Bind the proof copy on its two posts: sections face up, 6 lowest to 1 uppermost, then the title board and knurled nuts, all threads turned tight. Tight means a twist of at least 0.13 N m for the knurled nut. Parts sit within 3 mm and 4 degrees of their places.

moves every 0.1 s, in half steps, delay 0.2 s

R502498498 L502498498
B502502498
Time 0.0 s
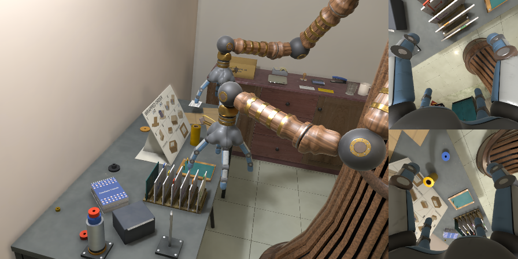C528 R541647613500600500502500400195t500390679i609500679m500609679r391500679e639582650 L536660490500600500498500600196t500610679i610500679m500390679r390500679e616595422

B509506493
B518512487
B526518480
B533522475
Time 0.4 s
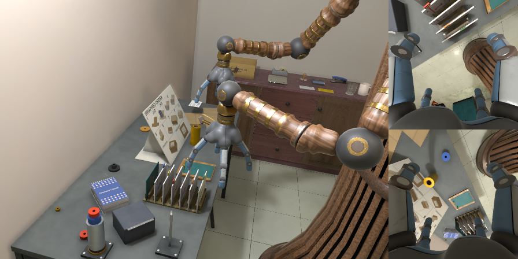C528 R541647614500600500500500400195t500390679i609500679m500609679r391500679e639582649 L534660491500600500500500600196t500610679i610500679m500390679r390500679e613595422

B540526470
B544529467
B545530465
B545529465
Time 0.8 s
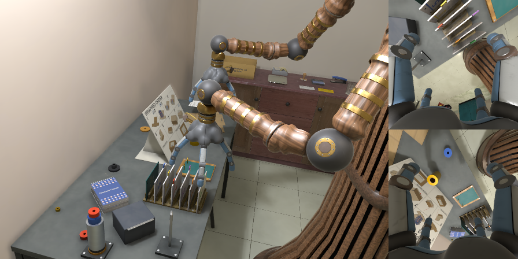C528 R533647614500600500492500400195t500390679i609500679m500609679r391500679e634581642 L516660492500600500508500600196t500610679i610500679m500390679r390500679e593595418

B544528466
B541527469
B536524473
B530520477
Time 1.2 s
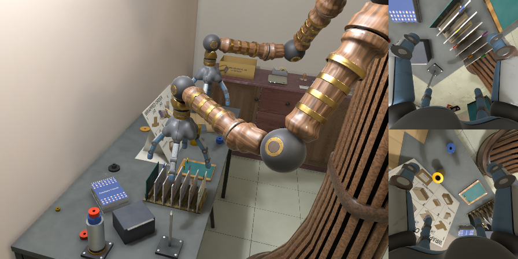C528 R524647616500600500482500402195t500390679i609500679m500609679r391500679e629581634 L495660497500600500518500598196t500610679i610500679m500390679r390500679e563595415

B522515483
B513509490
hold
hold
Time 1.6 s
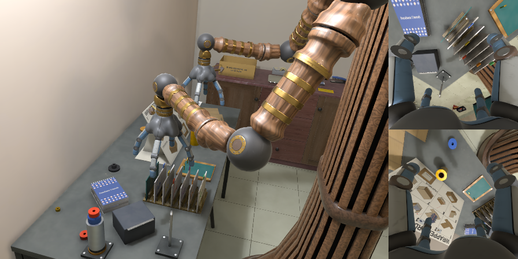C528 R518647617500600500476500403195t500390679i609500679m500609679r391500679e624582628 L482660500501600500524500597196t500610679i610500679m500390679r390500679e543595414

hold
hold
hold
hold
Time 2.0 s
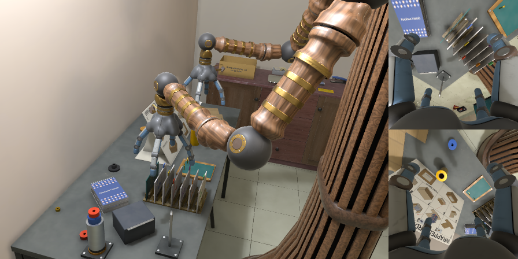C528 R520647618500600500475500403195t500390679i609500679m500609679r391500679e624582628 L483660501500600500524500597196t500610679i610500679m500390679r390500679e542595414

hold
hold
hold
hold
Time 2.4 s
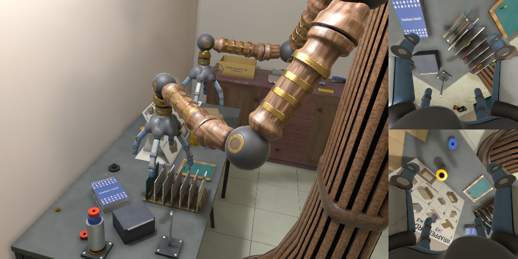C528 R518647618500600500476500403195t500390679i609500679m500609679r391500679e623581628 L482660501500600500524500597196t500610679i610500679m500390679r390500679e541595415

Lt500497500i497500500m500503500r504500500
R501498496 L501500496502502500500t500491500i491500500m500509500r509500500
R500498492500502500500 L501500494504508503500t500488500i488500500m500512500r512500500
R501498486500504500500 L506500491503514507500t500490500i489500500m500511500r511500500
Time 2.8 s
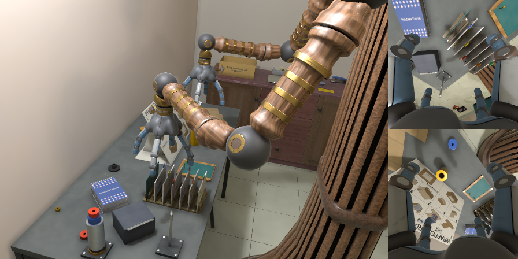C528 R519647618500600500476500403195t500390679i609500679m500609679r391500679e623581628 L483660501500600500525500597196t500608679i607500679m500393679r393500679e541595415

R502498480500506498500 L509502487506522509500t500493500i489500500m500511500r511500500
R505498476498508498500 L511504486510530512500t500495500i489500500m500511500r511500500
R504498470498510498500 L514504482511538514500t500495500i489500500m500511500r511500500e523496447
R505498466498512498500 L516506479513544517500t500494500i489500500m500511500r511500500e521490435
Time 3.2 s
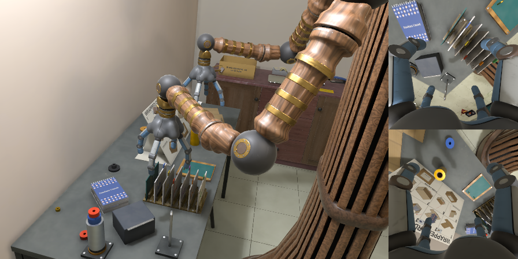C528 R519647615501600499472500404195t500390679i609500679m500609679r391500679e622582627 L483661499495600504537498593167t500594679i592500679m500408679r408500679e544596411

R502500460498512498500 L515508474513546517500t500492500i489500500m500511500r511500500e521484427
R502500458499512496500 L517508475513546517500t500492500i489500500m500511500r511500500e517478424
R503500456499512496500 L517508475515546517500t500491500i488500500m500511500r512500500e512470421
R503498456498514498500 L517510475515548517500t500491500i488500500m500512500r512500500
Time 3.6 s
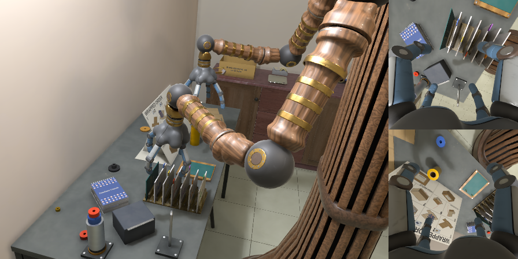C528 R520647608503600498464499407195t500390679i609500679m500609679r391500679e621585623 L486662496485598517566497575145t500586679i579500679m500422679r422500679e550595397

R505498456498514498500 L518510473515548517500t500491500i488500500m500512500r512500500
R505500456498512498500e485502495 L517510475515548517500t500491500i488500500m500512500r512500500
R504500458499512496500e481488513 L517512475515548517500t500491500i488500500m500512500r512500500
R504500460499512496500e480484520 L515512476515548515500t500489500i488500500m500512500r512500500
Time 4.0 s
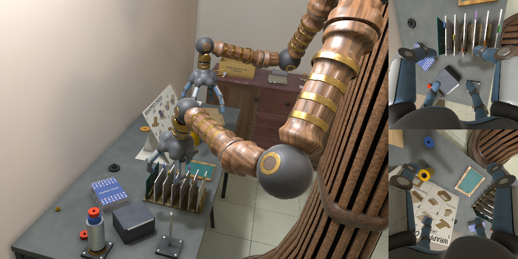C528 R520647598504600496454499411195t500390679i609500679m500609679r391500679e619589618 L489664491481592533589502546119t500574679i564500679m500436679r436500679e553587380

R502500458496512497500e480486517 L513512476515548515500t500488500i487500500m500513500r513500500
R503500456496512497500e485496505 L514512478515548517500t500488500i487500500m500513500r513500500
R504500460498512498500e483496503 L514512478515548517500t500487500i487500500m500513500r513500500
R504500458498512498500e482492507 L514514478515546517500t500487500i487500500m500513500r513500500
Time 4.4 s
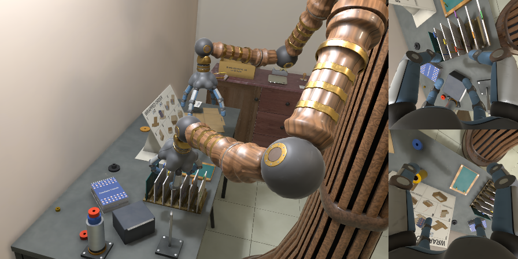C528 R520647589507600495446499416195t500390679i609500679m500609679r391500679e616587621 L493667487484586549599511513090t500560679i549500679m500451679r451500679e551575366

R504500460496512497500e484498499 L512514480515544517500t500487500i487500500m500513500r513500500
R503500462496510497500 L510514482513544515500t500487499i487500499m500513499r513500499
R503500472498508498500 L507510487510536512500t500487499i487500499m500513499r513500499
R503500482498506500500e492500498 L499504494506522509500t500488500i494500500m500506500r506500500e405428538
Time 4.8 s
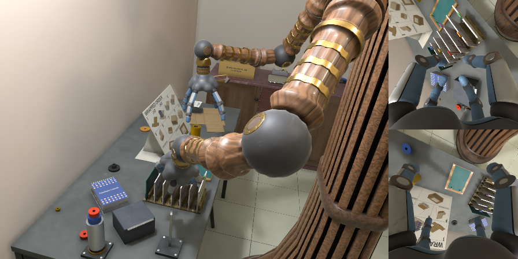C528 R521648580508599493438499421195t500390679i609500679m500609679r391500679e613586622 L497670483492578562595525481058t500544679i534500680m500466680r467500680e539560359

R504500489498504500500e491494506 L501504496503516507500t500489500i495500500m500505500r505500500e445462530
R506498489498504500500e489494506 L503504496503514505500t500491500i498500499m500501499r501500499e481490515
R505498487500504500500e489494504 L509502498505514505500t500492496i484500493m500516493r516500493e513516498
R505498487500504500500e487494504 L509504498505516505500t500498500i499500500m500502500r501500500e546544483
